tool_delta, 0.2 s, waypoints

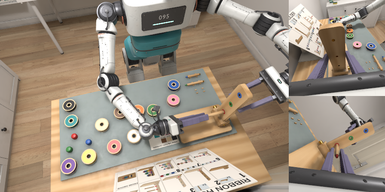R 254 687 275, 97 -2 25, 13 -81 -57, 20. L 364 603 303, -79 58 -21, -25 0 97, 60. Base. Camera 799, -1 88 48, 100 1 0

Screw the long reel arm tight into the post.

R499500501500501489490 L500500500500500500490 B500500500
